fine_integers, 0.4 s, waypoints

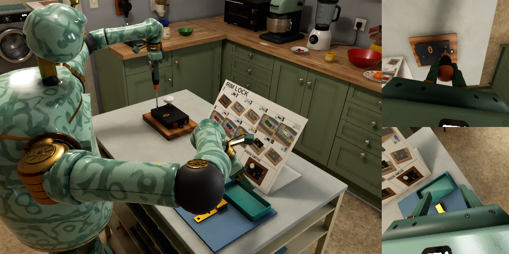R 541 -142 173, 58 1 -81, 0 -100 -1, 70. L 400 555 241, 0 -1 -100, -3 100 -1, 28. Base. Camera 188 -811 797, 23 82 -52, 96 -27 0
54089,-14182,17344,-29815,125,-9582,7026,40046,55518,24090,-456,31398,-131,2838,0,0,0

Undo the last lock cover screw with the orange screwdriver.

54089,-14200,17335,-29816,128,-9580,7026,40056,55578,23624,-5274,30965,-74,0,-4,-2,-1
